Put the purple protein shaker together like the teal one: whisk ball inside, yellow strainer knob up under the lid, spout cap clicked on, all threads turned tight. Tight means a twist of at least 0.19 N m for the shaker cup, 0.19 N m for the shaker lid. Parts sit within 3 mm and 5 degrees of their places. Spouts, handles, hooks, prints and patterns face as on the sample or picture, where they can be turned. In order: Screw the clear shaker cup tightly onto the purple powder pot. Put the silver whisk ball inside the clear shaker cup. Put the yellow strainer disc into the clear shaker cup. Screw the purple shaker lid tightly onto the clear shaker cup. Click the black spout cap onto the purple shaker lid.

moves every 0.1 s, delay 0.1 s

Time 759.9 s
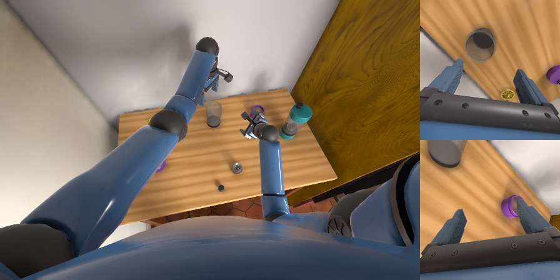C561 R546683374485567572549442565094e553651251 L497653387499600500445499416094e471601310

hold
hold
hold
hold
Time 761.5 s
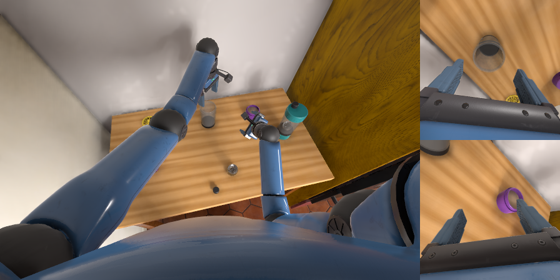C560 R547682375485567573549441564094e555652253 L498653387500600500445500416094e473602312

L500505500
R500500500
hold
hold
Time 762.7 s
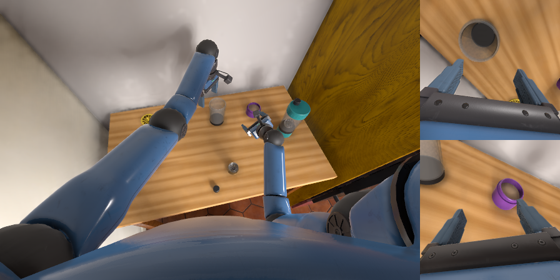C560 R555684382482552584584464540094e556651253 L498656388500600500445500416094e473600312

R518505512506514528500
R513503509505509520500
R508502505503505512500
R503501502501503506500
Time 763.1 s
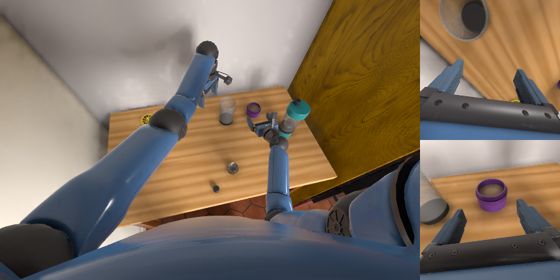C560 R562687386481538591598497521094e557651256 L498656388500600500445500416094e473600312

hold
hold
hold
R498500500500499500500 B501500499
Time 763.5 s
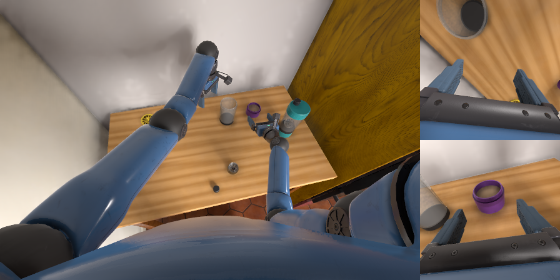C560 R563687387482537591598500520094e557651256 L498656388500600500445500416094e473600312

R495500500 B502500496
R491499501500498500500 B503501491
R488500501500497500500 B504502487
R485500501500497500500 B505503484
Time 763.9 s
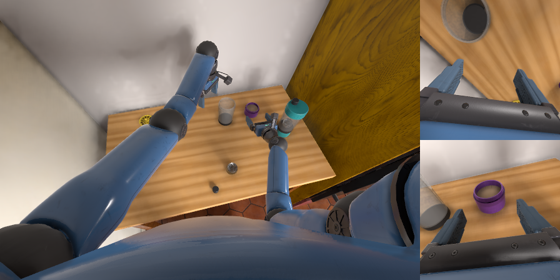C560 R559687387479537591597500523094e557651257 L498656388500600500445500416094e473600312

R482500501500496500500 B506503482
R481499501500496500500 B507504480
R482499501500496500500 B507504480
R483500501500496500500 B507503482
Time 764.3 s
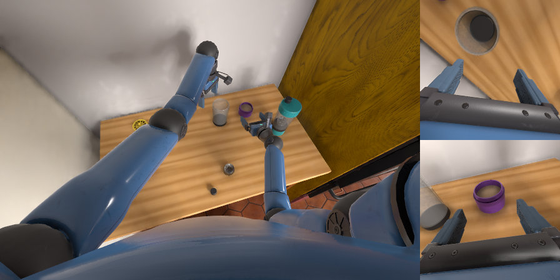C560 R551687387474537589596500528094e556651257 L498656388500600500445500416094e473600312

R485500500500497500500 B506502484
R488500499500497500500 L500499500 B504502487
R492499499 B503502490
R496499499501499500500 B502501495
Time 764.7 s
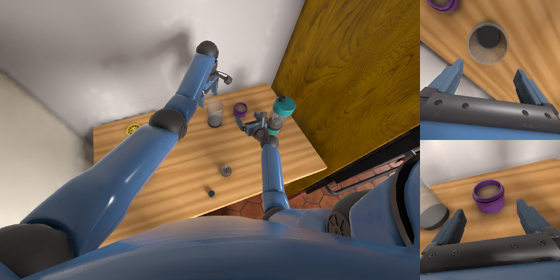C560 R546687387470537588595500532094e556651257 L498656388500600500445500416094e473600312

R498499499
hold
hold
hold
R499503504 L506500498500493500500
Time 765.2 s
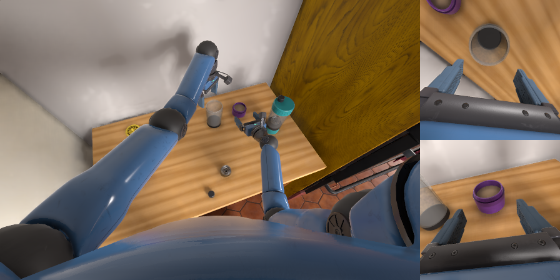C560 R545687387470536588595500532094e556651257 L498656388500600500445500416094e473600312

R496506508 L511501495500485500500
R494509515 L515505494500479500500
R492511521500499500500 L516510494500478500500
R492511524 L512514495500485500500
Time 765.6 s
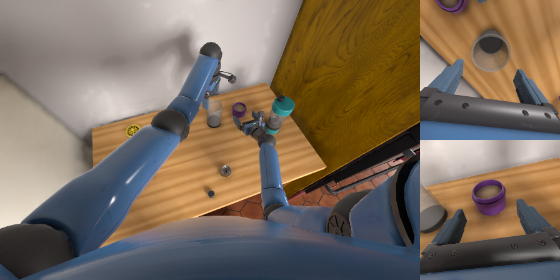C560 R543690392470536588595500533094e556650265 L503658386500600500467500405094e476600311

R492509523 L506516498500493500500
R493507520499500500500 L501515499
R494504517 L499511500
R496502511 L499507500
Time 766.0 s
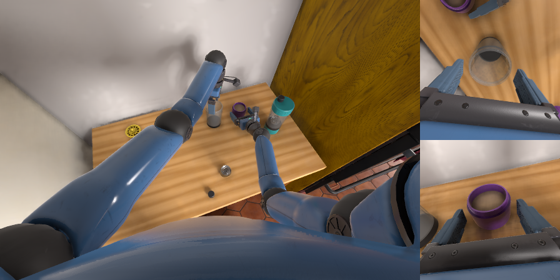C560 R540694401469537588594500533094e556647273 L505664385500600500477500403094e477600311

R498501506500500500471 L500504500500500500478
R499500503
hold
hold
